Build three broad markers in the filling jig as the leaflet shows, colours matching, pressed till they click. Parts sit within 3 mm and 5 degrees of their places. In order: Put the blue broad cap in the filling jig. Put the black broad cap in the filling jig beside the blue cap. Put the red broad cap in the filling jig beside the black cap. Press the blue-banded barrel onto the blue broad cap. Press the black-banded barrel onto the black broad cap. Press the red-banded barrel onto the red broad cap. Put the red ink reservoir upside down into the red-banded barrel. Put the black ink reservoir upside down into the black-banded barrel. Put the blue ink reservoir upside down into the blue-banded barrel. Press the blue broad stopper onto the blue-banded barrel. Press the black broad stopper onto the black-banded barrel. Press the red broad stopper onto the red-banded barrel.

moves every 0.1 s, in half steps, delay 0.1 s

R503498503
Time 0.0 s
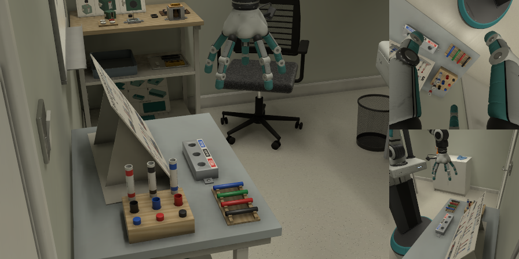C526 R527595524500600500490500401158t500410647i585472647m553573647r447573647l415472647e615481537

R502498501500510500500t500504500i496501500m498497500r502497500l504501500
R502498501500524500500t500507500i493502500m496494500r504494500l507502500
R503498503500542500500t500510500i491503500m494492500r506492500l509503500
R503498503500556500500t500510500i491503500m494492500r506492500l509503500
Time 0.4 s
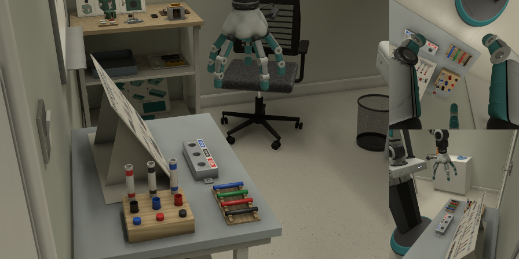C526 R527595524500600500477500403152t500416647i580474647m549568647r451568647l420474647e614481537

R502498501500566500500t500508500i491503500m494492500r506492500l509503500
R502498501500572500500t500506500i490503500m494492500r506492500l510503500
R502498501500574500500t500505500i490504500m494491500r506491500l510504500
R503498503501574502500t500506500i490504500m494491500r506491500l510504500
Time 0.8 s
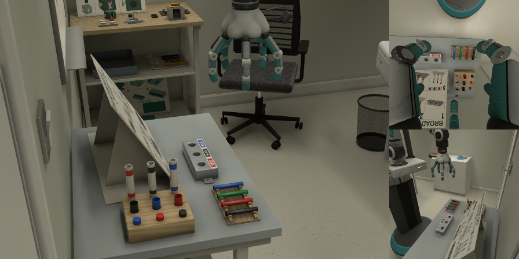C526 R527595524500600500432501426127t500427647i568478647m542558647r458558647l432478647e614481537

R503498503501574502500t500507500i490503500m494491500r506491500l510503500
R502498501498574501500t500507500i489503500m493491500r507491500l511503500
R502498501498568501500t500508500i489503500m493491500r507491500l511503500
R501498502500558500500t500508500i489504500m493491500r507491500l511504500
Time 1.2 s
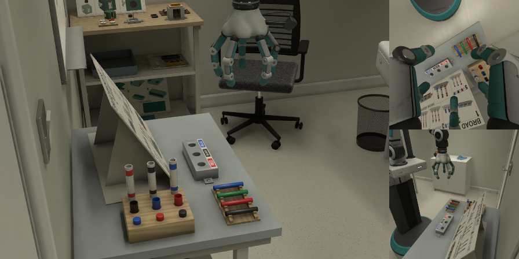C526 R527595524500600500404500474104t500435647i555482647m534547647r466547647l445482647e615481537

R502498501500546500500t500509500i489504500m493491500r507491500l511504500
R503498503500534500500t500508500i489504500m493491500r507491500l511504500
R503498503500520500500t500509500i489503500m493491500r507491500l511503500
R503498503500508500500t500510500i489503500m493490500r507490500l511503500
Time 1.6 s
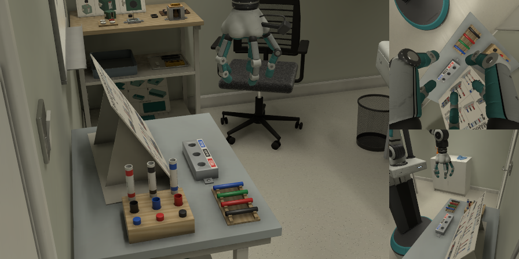C526 R527595524500600500400500505078t500446647i542486647m526536647r474536647l458486647e615481537

R502498501t500511500i489503500m493490500r507490500l511504500
Rt500511499i489504499m493490499r507490499l511504499
Rt500511499i489504499m493491499r507491499l511504499
Rt500511500i494502500m497495500r503495500l506502500
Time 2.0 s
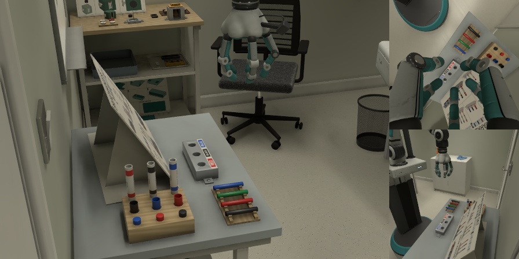C526 R527595524500600500400500507050t500460647i529490647m517524647r483524647l471491647e614481537

R503498503t500511500i495502500m497496500r503496500l505501500
R506496505t500511500l503501500
Rt500501499i497501499m498497499r502497499l503501499
Rt500503498i492503497m495493497r505493497l508503497
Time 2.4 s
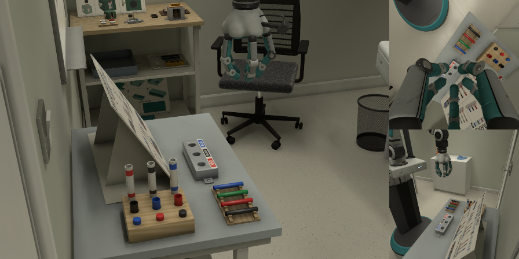C526 R528595525500600500400500507033t500473647i523493647m514519647r486519647l477493647e615481537

Rt500503500i499500500m500499500r500499500l501500500
Rt500503501m501501501r499502501
Rt500502501
Rt500501499i498501499m499499499r501499499l502501499 B500501500
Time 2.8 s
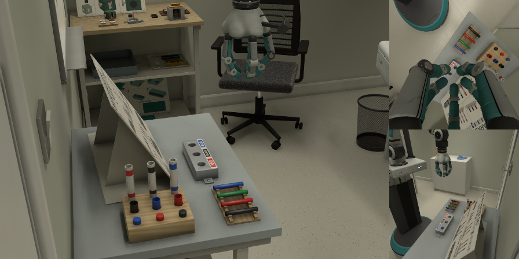C526 R528595525500600500400500507029t500475646i521493646m513517646r487518646l480493646e615481537

Rt500501500i501500500m501501500r499501500l499500500 B500510500
B501524500
Rr499501501 B501537500
B501543501
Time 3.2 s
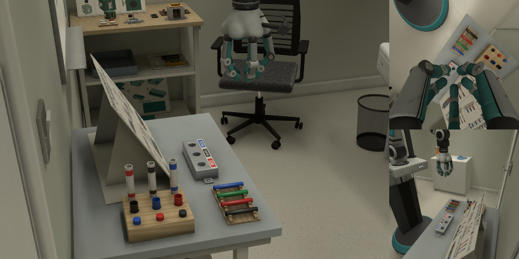C526 R527595519500600500400500507030t500476646i521493646m513518646r487519646l479493646e614481532

B501542501
B501534500
B501521500
hold
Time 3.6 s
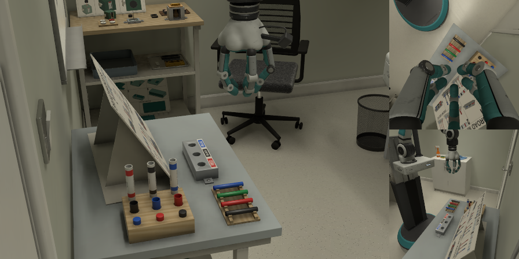C526 R525595500500600501400500507030t500476646i522493646m514518646r486519647l479493646e612481515

hold
hold
hold
hold
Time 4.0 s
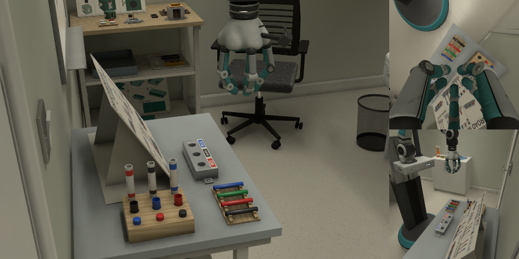C526 R525595502500600500400500507030t500476646i522493646m514518646r486519647l479493646e612481513

hold
hold
hold
R487494500
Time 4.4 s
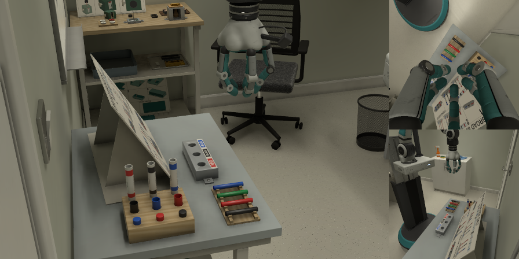C526 R525595501500600500400500507030t500476646i522493646m514518646r486519647l479493646e612481513

R468494497
R449516496
R434542496
R426558495
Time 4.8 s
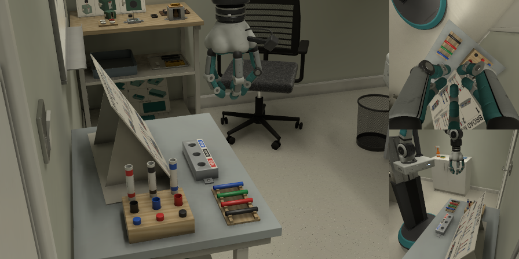C526 R516597500500600500400500507030t500477646i522493646m514518646r486519647l479493646e606483512

R423562493
R421560492
R419556493
R419554493
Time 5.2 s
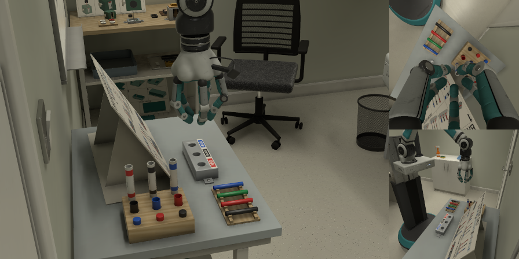C526 R498611498501600500400501507030t500477646i522493646m514518646r486519647l479493646e587494510

R421554494499500502500
R430548496
R441538497
R455526496
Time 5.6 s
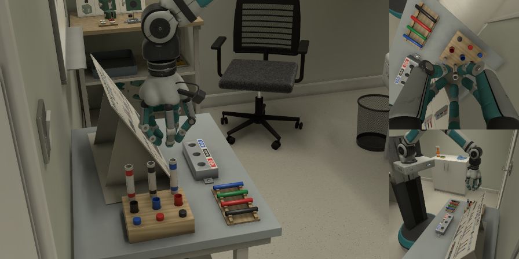C526 R481622496501600500400501507030t500477646i522493646m514518646r486519647l479493646e571509508

R468518497
R485510500
hold
R502496501
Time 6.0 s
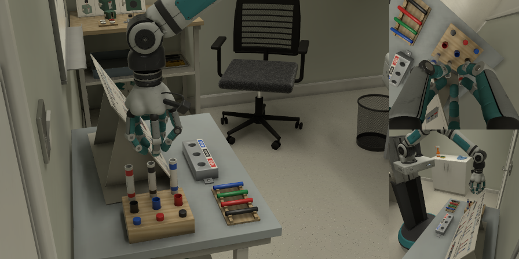C526 R475626495500600500400500507030t500477646i522493646m514518646r486519647l479493646e565516507

hold
hold
hold
R501514498
R500532492
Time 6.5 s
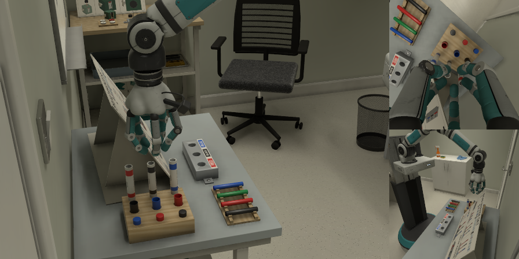C526 R475626495500600500400500507030t500477646i522493646m514518646r486519647l479493646e565516507

R499548490500502500500
R500558492
R501564496
R502566499
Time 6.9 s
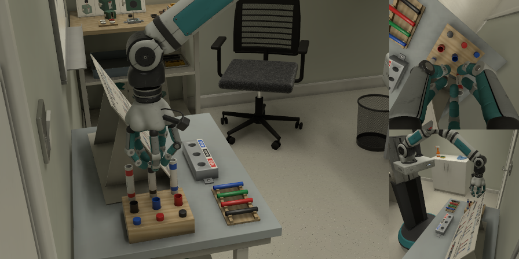C526 R475636493501600500400501508030t500477646i522493646m514518646r486519647l479493646e562522506

R502566501
R502564501
R502556501
R502546501
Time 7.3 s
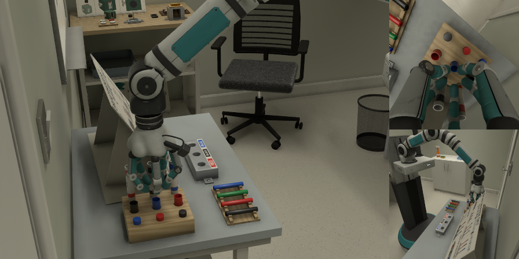C526 R475651493501600500400501508030t500477646i522493646m514518646r486519647l479493646e558531505

R502534501
R502524501
R502510501
hold
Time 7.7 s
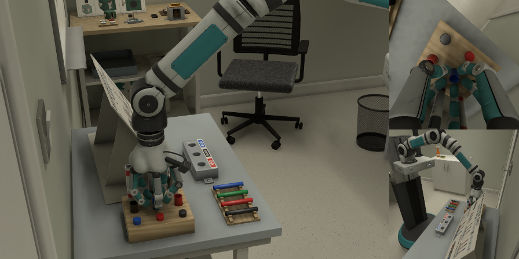C526 R474660493500600500400500508030t500477646i522493646m514518646r486519647l479493646e556536505

hold
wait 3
R501496502
hold
hold
